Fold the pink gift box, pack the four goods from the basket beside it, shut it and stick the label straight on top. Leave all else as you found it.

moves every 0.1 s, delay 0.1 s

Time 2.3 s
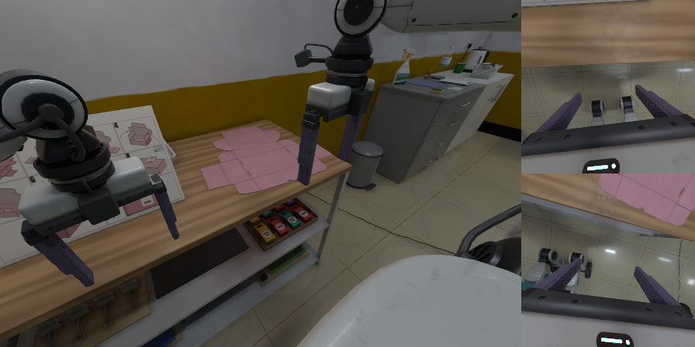C536 R537563340500600500577500564128e602496302 L446584302500600500577500564128e405532241 E461536

hold
E509502
E533507
E566513
E598519
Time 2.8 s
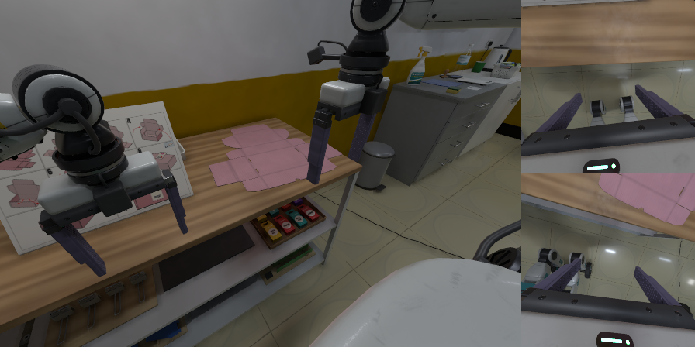C537 R546563337500600500582500557128e607496294 L452584306500600500582500557128e406532248 E465537

E621524
E629526
E622524
E599520
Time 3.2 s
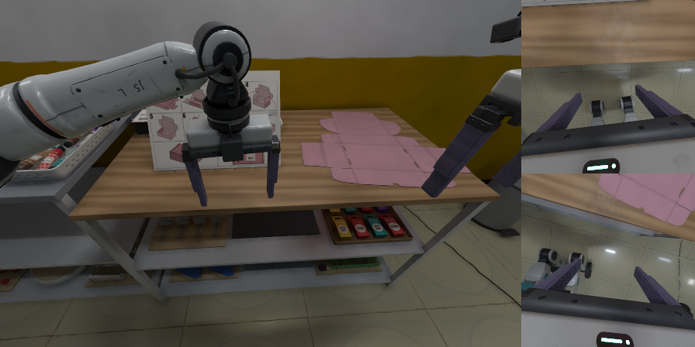C544 R598560296500600500600500503128e626494227 L503581322500600500600500503128e433530299 E499543

E565513
hold
hold
hold
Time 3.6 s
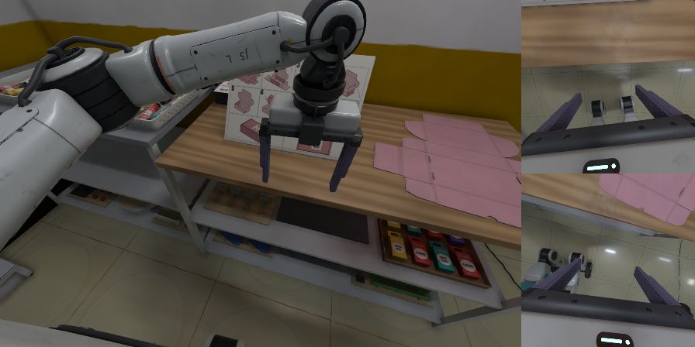C546 R611559274500600500598500481128e623493200 L523581320500600500598500481128e450529313 E511546

hold
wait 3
B500500497
B500500490
B500500480
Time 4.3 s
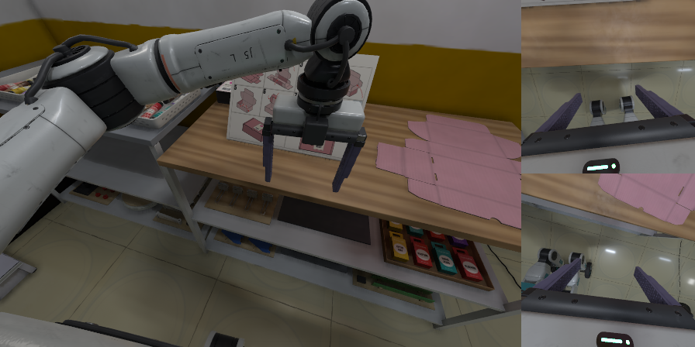C546 R611559274500600500598500480128e623493200 L524581320500600500598500480128e450529313 E512546

B500500471
R501500499 L501500500 B500500462
B500500454
B500500447
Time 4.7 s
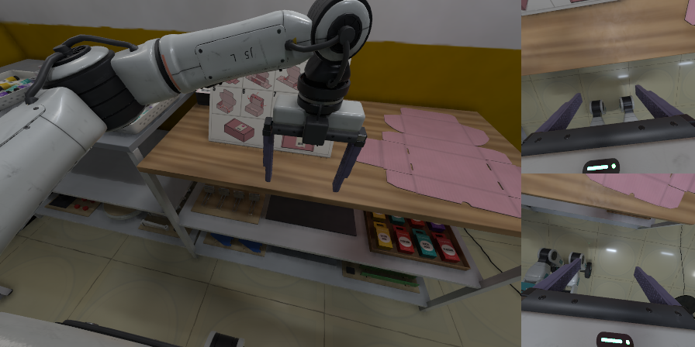C546 R611559273500600500598500480128e623493199 L524581320500600500598500480128e451529313 E512546

B500500441
B500500435
R500500499 L501500499 B500500429
B500500425
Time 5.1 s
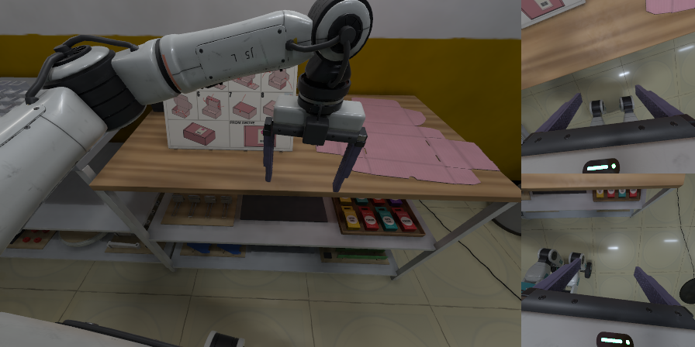C546 R611559273500600500598500480128e623493203 L524581320500600500598500480128e448529312 E512546

B500500423
B500500422
B500500421
B500500421
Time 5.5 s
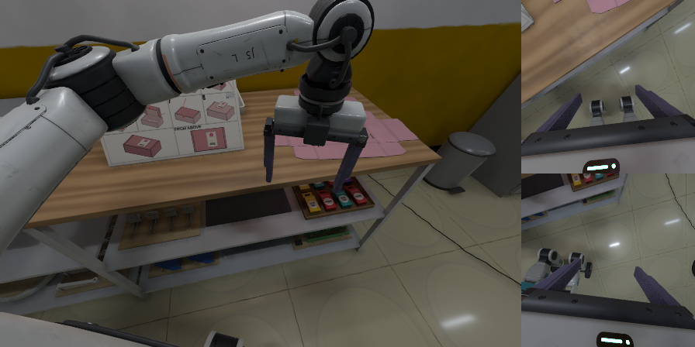C546 R611559273500600500598500480128e623493203 L524581320500600500598500480128e448529312 E512546

B500500423
B500500426
B500500429
B500500434
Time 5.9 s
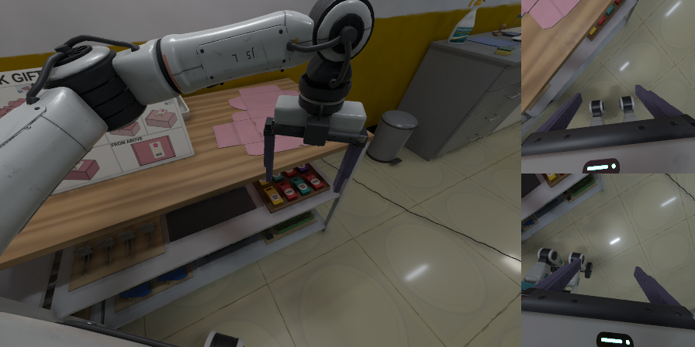C546 R611559273500600500598500480128e623493199 L524581320500600500598500480128e451529313 E512546

B500500440
B500500447
B500500454
R500500501 L499500501 B500500462
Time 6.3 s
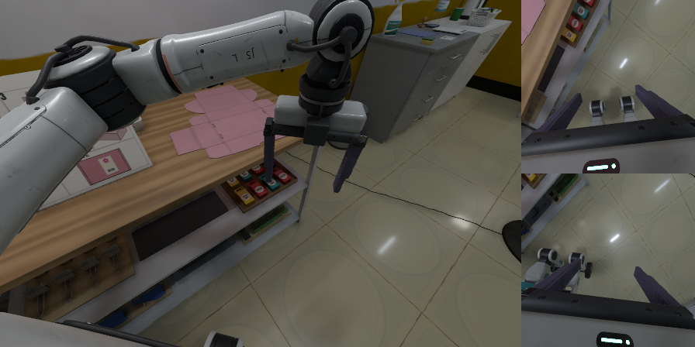C546 R611559273500600500598500480128e623493199 L524581320500600500598500480128e451529313 E512546

B500500471
B500500480
B500500489
R499500501 L499500500 B502500496
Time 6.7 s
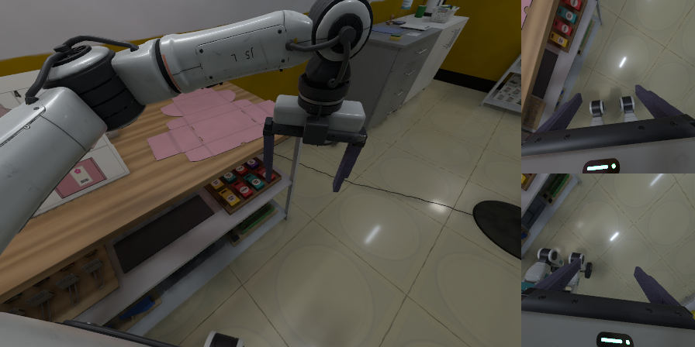C546 R611559274500600500598500480128e623493199 L524581320500600500598500480128e451529313 E511546

B508500500
B518500501
B528500500
B538500500
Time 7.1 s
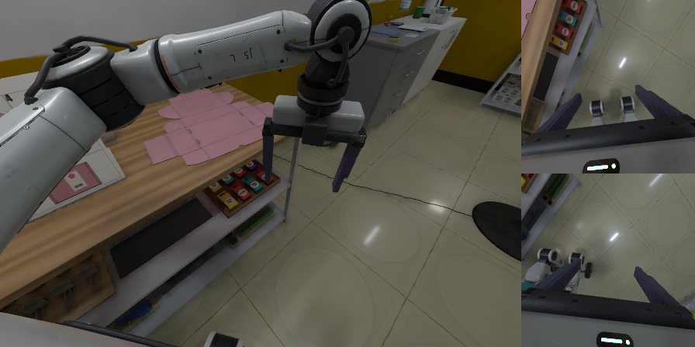C546 R611559274500600500598500480128e622493198 L524580320500600500598500480128e450529312 E512546

B546500500
B552500500
B557500500
B562500500
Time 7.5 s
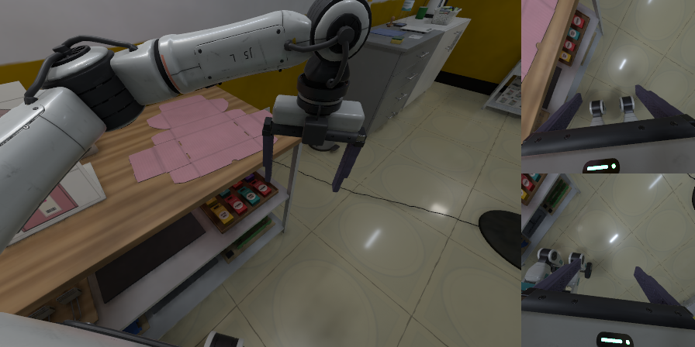C546 R611559274500600500598500480128e623493200 L524581320500600500598500480128e450529314 E512546

B565500500
B567500500
B566500500
B564500500
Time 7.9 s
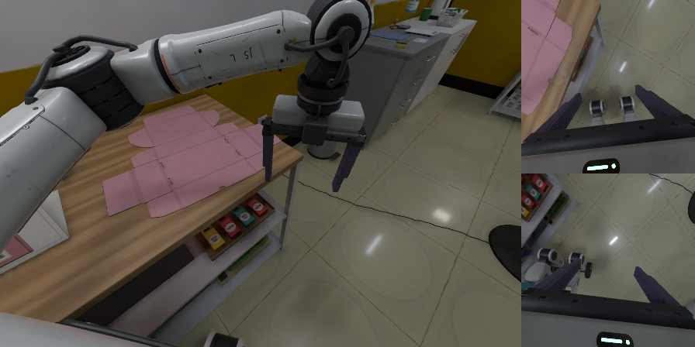C546 R611559274500600500598500480128e623493199 L524581320500600500598500480128e450529313 E512546

B561500500
B557500500
B551500500
B543500500
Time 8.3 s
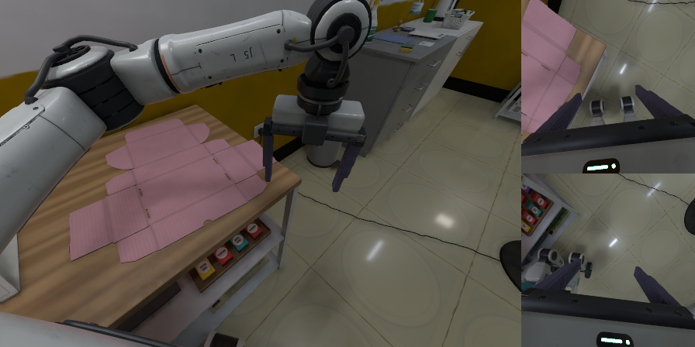C546 R611559274500600500598500480128e622493197 L524581320500600500598500480128e450529310 E512546

B535500500
B526500500
B517500500
hold
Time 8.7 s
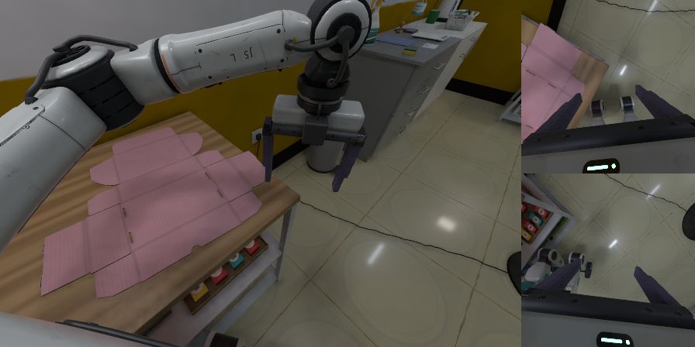C546 R611559274500600500598500480128e622492199 L524581320500600500598500480128e450529313 E512546

B501500506
B499500516
B500500528
B500500540
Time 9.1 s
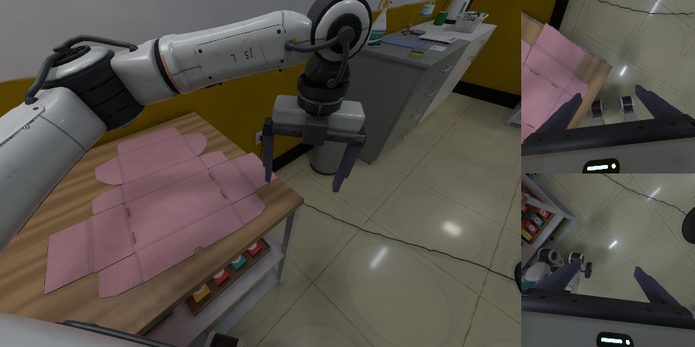C546 R611559274500600500598500480128e622493200 L524581320500600500598500480128e450529313 E511546

R499500501 L499500500 B501500551
B501500559
B500500566
B500500571
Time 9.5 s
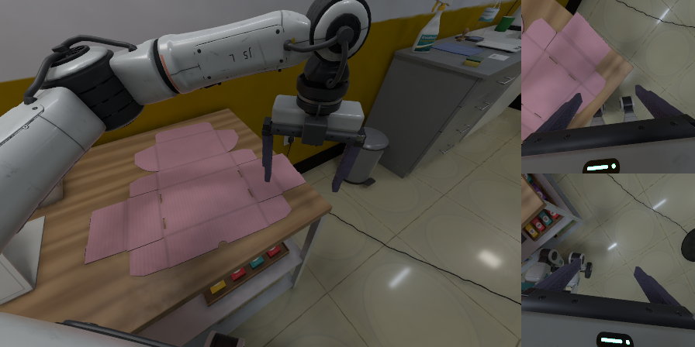C546 R610560274500600500598500480128e622492200 L523581320500600500598500480128e450529313 E511546

R500499500 L499500500 B500500574
B500500575
B500500574
B500500571
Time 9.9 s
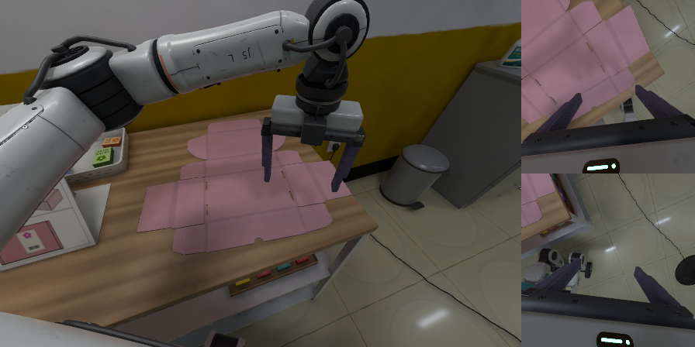C546 R611559274500600500598500480128e622492196 L523581320500600500598500480128e453529315 E512546

B500500565
B500500558
B500500550
B500500540
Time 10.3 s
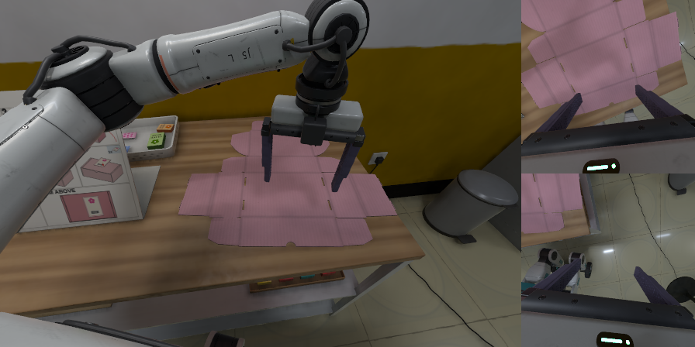C546 R611559274500600499598500480128e622492200 L523581320500600500598500480128e450529313 E512546

L501500500 B500500528
R500500499 B500500515
R501500498 L501500499
hold
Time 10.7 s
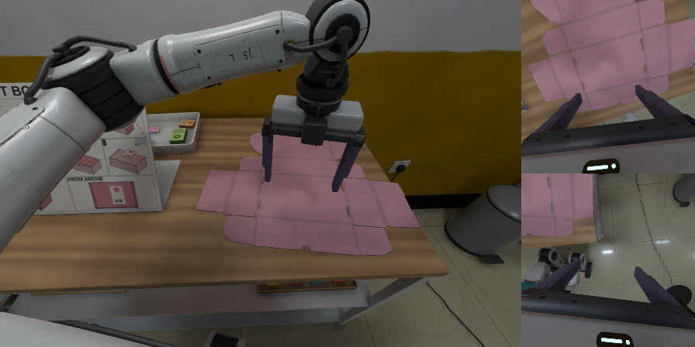C546 R611559274500600500598500480128e622492200 L524581320500600500598500480128e450529313 E512546

hold
hold
R500500500500500500460 L487504517500499499484
R500500500500500500460 L474508534500498498469
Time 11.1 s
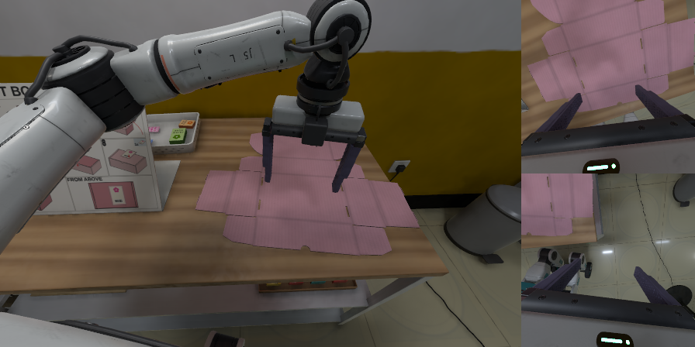C546 R611559274500600500598500480128e622493199 L523581321500600500598500480128e450529313 E512546

R499500501500500500460 L469510540499497498500
R500500500500500500460 L470509539499497498460
R501500499500500500460 L470508539500497498460
R500500500500500500464 L470509540501497498461
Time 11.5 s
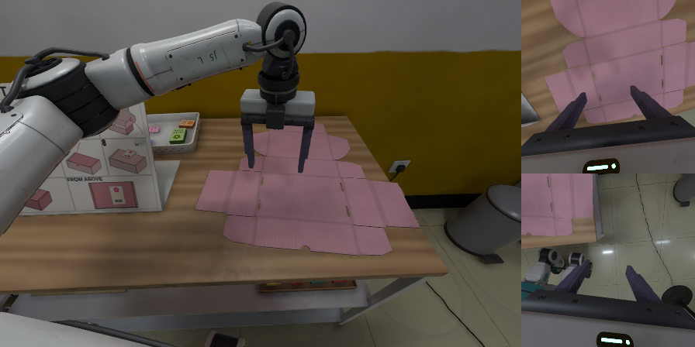C546 R611559273500600500598500480066e623493199 L508585340504600499599496485086e437533314 E512546

L470509540500497498500
L470509539500497498484
L470509539500497498500
L472508536501497498500
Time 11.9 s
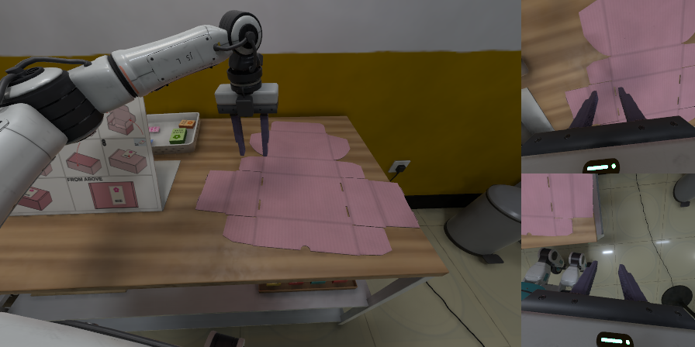C546 R611559274500600500598500480051e623493199 L494589358508600498599492490050e431535313 E512546

L483505522
L495501507
hold
hold
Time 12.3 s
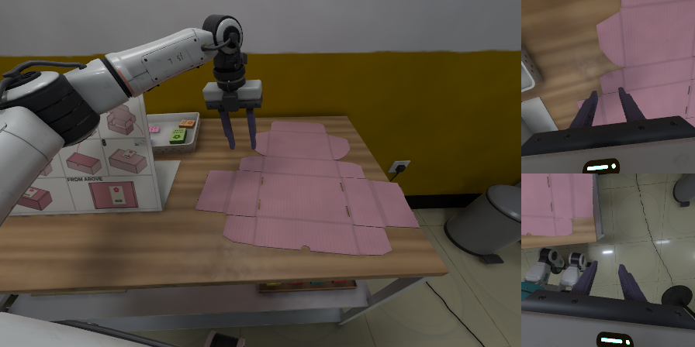C546 R611559274500600500598500480051e623493199 L490591363509600499599491491050e430536313 E512546

hold
hold
hold
R502500501501501501500
R504500502502502502500
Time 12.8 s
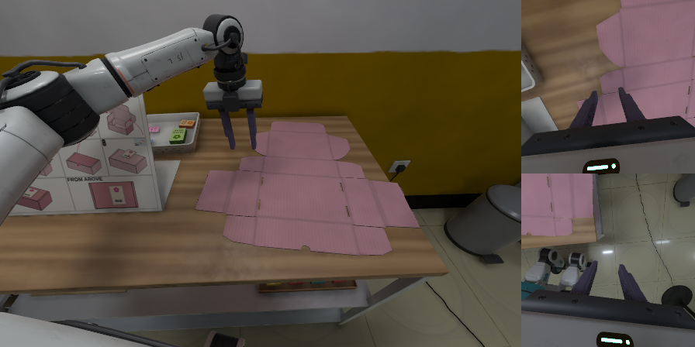C546 R611559274500600500598500480051e623493199 L490591363508600500599492491050e430536313 E512546

R507500503503503503500
R510501504504504505500
R512502505505505507500
R514504507505506508500
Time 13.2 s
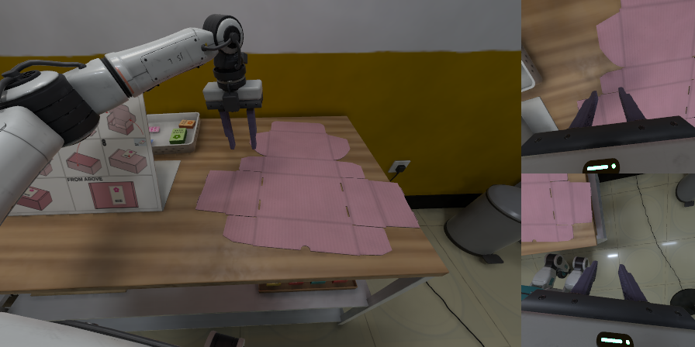C546 R615560275492599507596510474051e626499196 L490591363509600500599491491050e430535313 E512546

R516506508506507509500e513528494
R516508510507507510500e515535495
R515512512507506512500e514536498
R514516514506506513500e513537502
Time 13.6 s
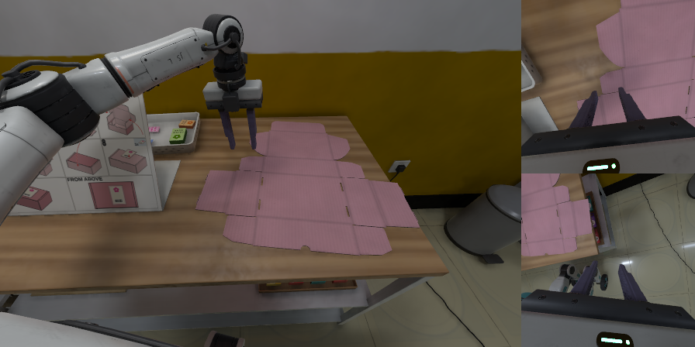C546 R621562279479596517591526467051e631509194 L490591363509600500599491491050e430536313 E512546

R512519517505505513500e513542507
R507523521505504513500e512544514
R502526526504503514500e510544519
R495527531504501514500e507542526
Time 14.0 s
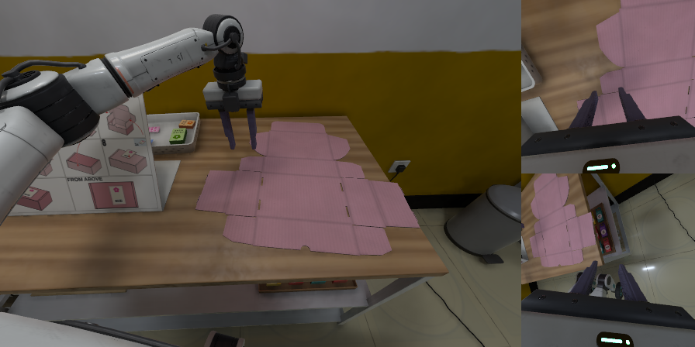C546 R625573289458587527579550464051e637533200 L490591363509600500599491491050e430536313 E512546

R488529535503499512500e505540532
R481528539501497511500e501534539
R474525543500495509500e497530546
R468523544500493507500e493525549
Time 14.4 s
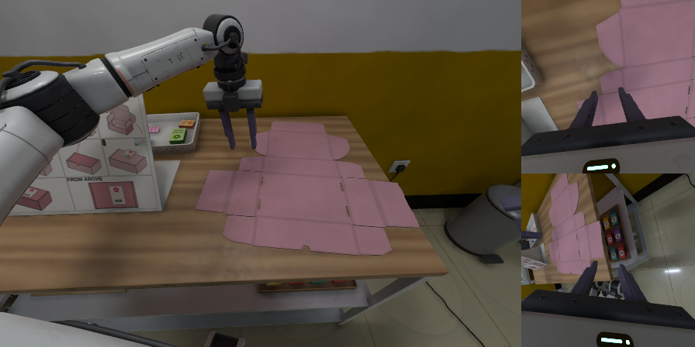C546 R619584304443578527571563468051e638546212 L490591363508600500599492491050e430536313 E512546

R463521544499492505500e490515552
R459518543497492502500e486508553
R457515540496492498500e482504554
R458513537496491495500e479495552
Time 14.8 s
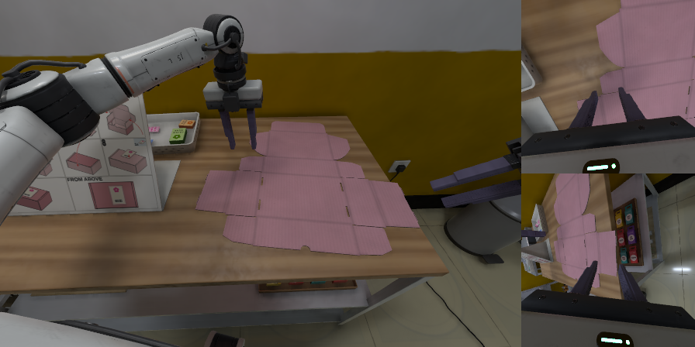C546 R599594325436576514572565475051e631554242 L490591363508600500599492491050e430535313 E512546

R461510534496491492500e476489550
R465506531497492489500e474485547
R470503528497493487500e472482541
R476499525498494485500e472478535
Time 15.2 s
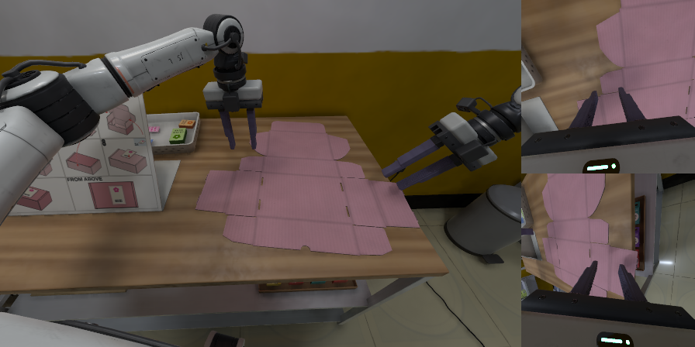C546 R583597339447585501583552482051e619547264 L490591363508600500599492491050e430535313 E512546

R481496523499495484500e472476530
R486492521500496484500e472476527
R490490519501497485500e474476522 Le501500500
R493488518502497486500e475477518
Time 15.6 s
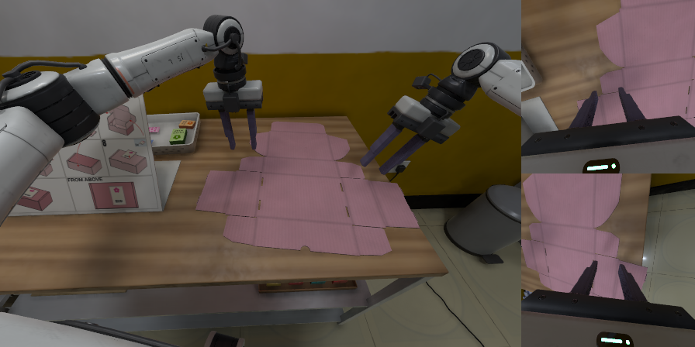C546 R577593349469595497594530488051e606536276 L490591363508600500599492491050e430535313 E512546

R496486516502498487500e477480513
R498486513502499488500e480481510
R500488510502499490500
R500490508502499493500
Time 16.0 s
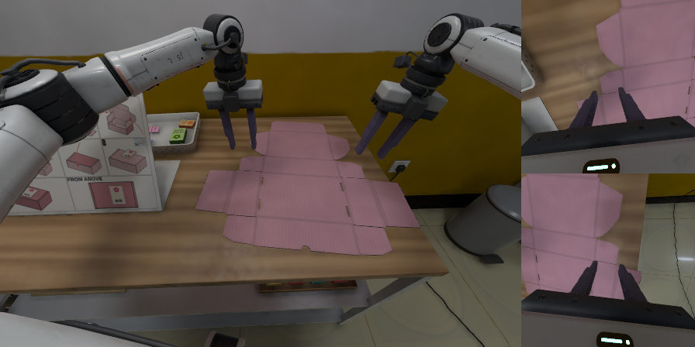C546 R575588354485599499598515491051e598530281 L490591363508600500599492491050e430535313 E512546

R500493506502500495500
R500496503
hold
R500500500
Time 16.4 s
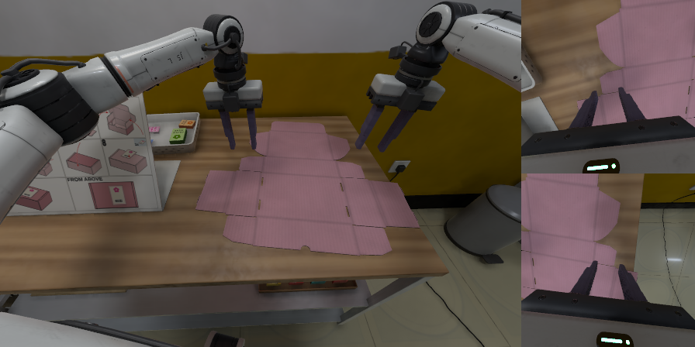C546 R575586356491600501599509491051e595527282 L490591363508600500599492491050e430535313 E512546

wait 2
R500514500 L500511501
R500527500 L500522502
R500532501 L501526502499500500500
R500531501 L501525501
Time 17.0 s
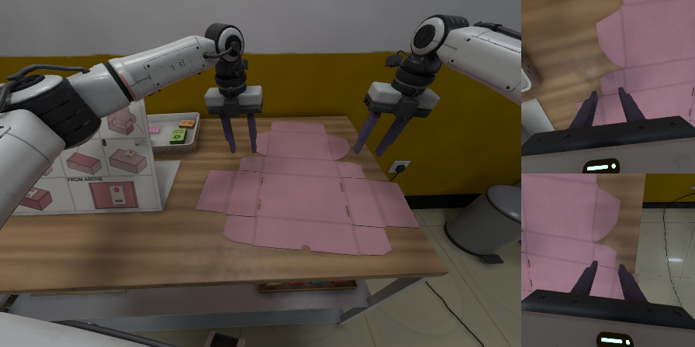C546 R575593356491600501599509491051e596532282 L490597364508600499599492491050e430539313 E512546

R500530500500500499500e501512500 L501523501
R500528500e501509499 L500520501
R499521501 L501515500
R498514501 L502511500
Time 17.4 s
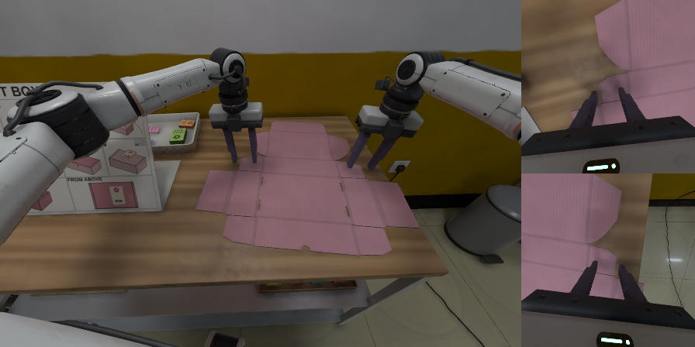C546 R575606356492600501599508491051e596537282 L490607364508600499599491491050e430543313 E512546

R492507501 L508506499
R487501501 L513501499
R486493501 L514493499
R488483501 L512484499
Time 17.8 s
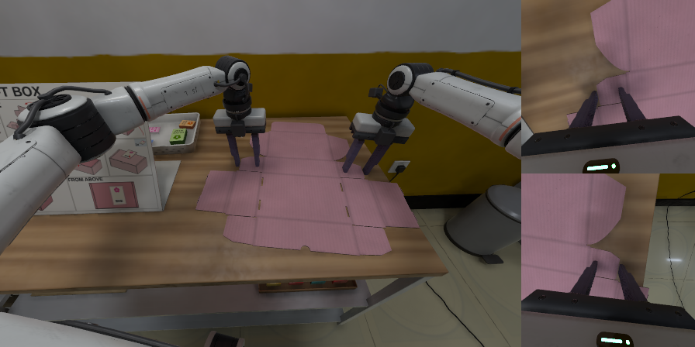C546 R573608357494600500599506491052e594537283 L493608364507600499599493492051e434543314 E512546

R484477501 L515477497
R480478502 L519477497
R477482502 L522481497
R479487501 L521486497
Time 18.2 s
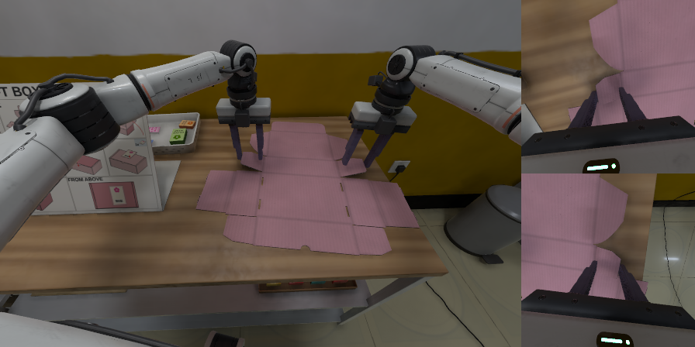C546 R570599357495600501599505490052e592532284 L496599364506600499600494492052e438538314 E512546

R499497500 L500496499
R520509498 L479509501
R522525498e515510493 L477525502
R509533499 L491533501
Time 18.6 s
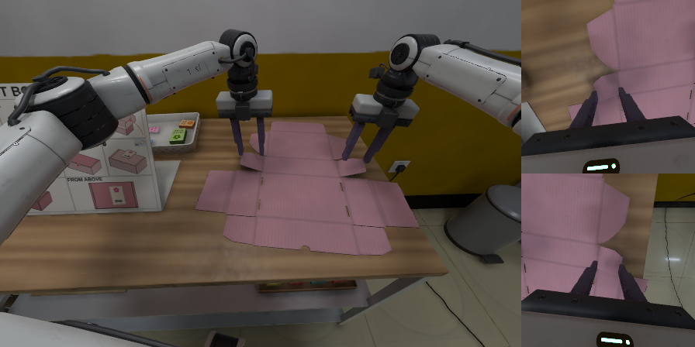C546 R572598357493600500599507491051e594533283 L494598364507600499599493491050e434538314 E512546

R496524500 L505524500
R488505501 L513505499
R485488501 L515488498
R484480502 L515480498
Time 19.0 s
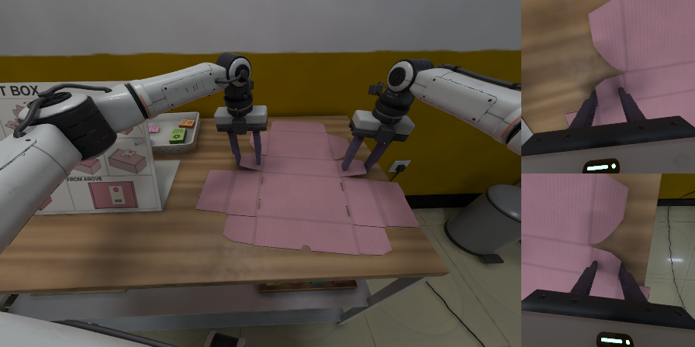C546 R572606357493600501599507491052e594536283 L494606364508600499599492492051e434542314 E512546

R486486501 L514485498
hold
hold
hold
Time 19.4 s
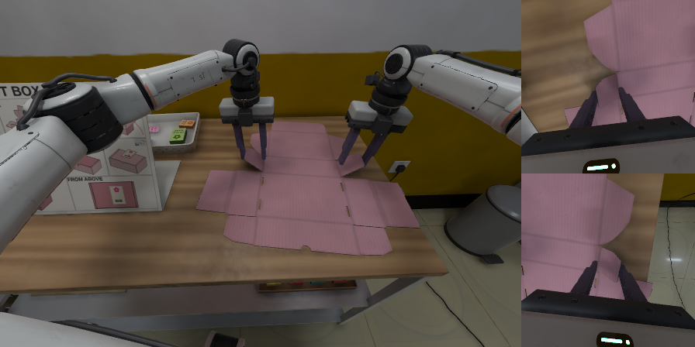C546 R568601357492600501599508491051e593534284 L497601364508600499599492491050e437540314 E512546

hold
R489492501 L512493499
R479485502 L522485498
R473485503 L527485497
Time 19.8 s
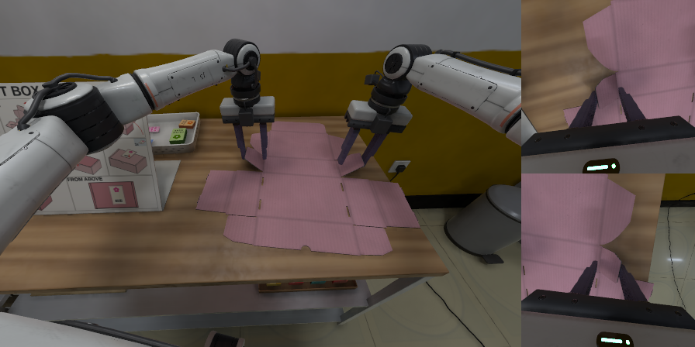C546 R565599357492600501599508491051e590532285 L500599363508600499599492491050e441538314 E512546

R472491503500500501500 L529491497500500499500
R469497503500500504500 L531497497500500496500
R469503503501500507500e492501503 L531503497500500493500
R473513503501500510500 L527513497499500490500
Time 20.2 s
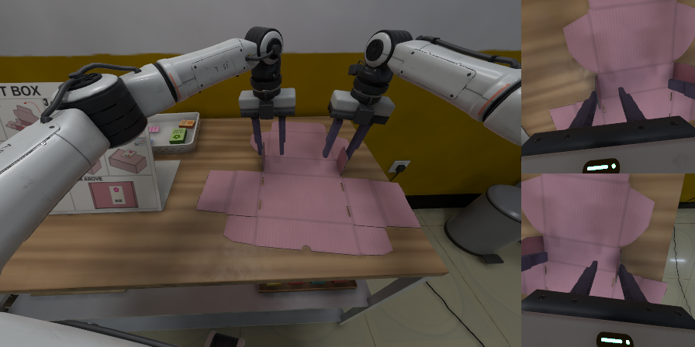C546 R554595358490599501599510491051e585532287 L512595362511599499599489491050e448537314 E512546

R480520502501500511500 L520521498499500489500
R489522501501500508500 L512522500499500492500
R495518501501500504500 L505518500500500495500
R498510500500500502500 L502510500
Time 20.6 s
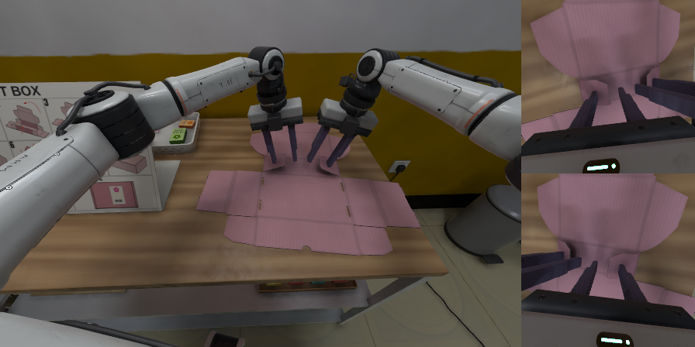C546 R545603359476597502597524492050e586538287 L521604361525597497597475491050e447544314 E512546

R501501500 L498501500
R509482499500500497500 L491482501500500503500
R518463496499500494500 L482463500500500506500
R527458489499500493500 L472458494500500506500
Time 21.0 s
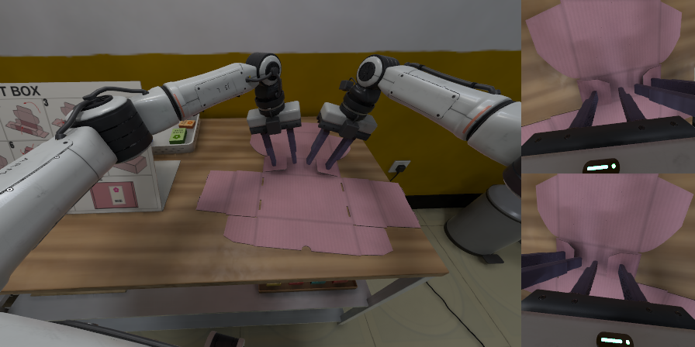C546 R547599359478597502597522492051e587534286 L518599361523597498597477491050e446539314 E512546

R534467482499500493500 L463467488500500507500
R531481470499500495500e538484480 L463481477500500506500
R525493459499500496500 L468493465500500504500
R520502453 L472502457500500503500
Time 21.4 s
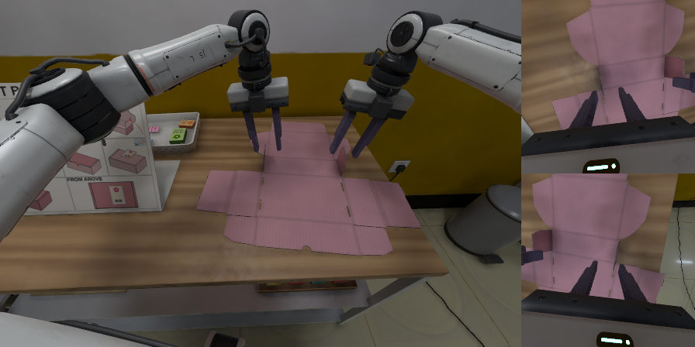C546 R560587348487599502599513491051e603527277 L504587354514599499599486491050e430535313 E512546

R515506451499500498500 L476507454499500503500
R513509450 L477508453
R513509450499500499500e531501468 L477509453499500502500
R512511451499500499500 L479511453499500502500
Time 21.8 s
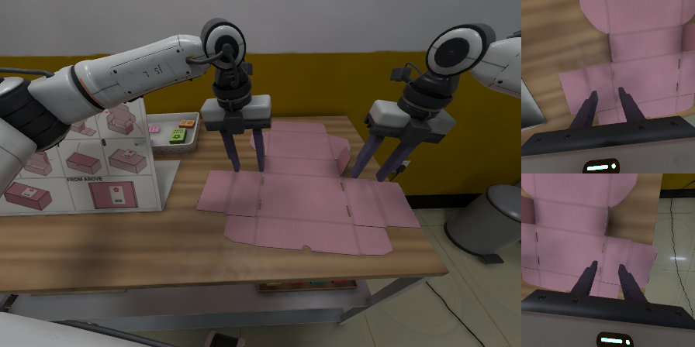C546 R568590327490599502599510491051e620528263 L493590334511599500599489491050e414538309 E512546

R510514451499500499500 L481515454499500502500
R505523455498500499500 L486523456
R500528461 L493528461
R498520477 L497519476
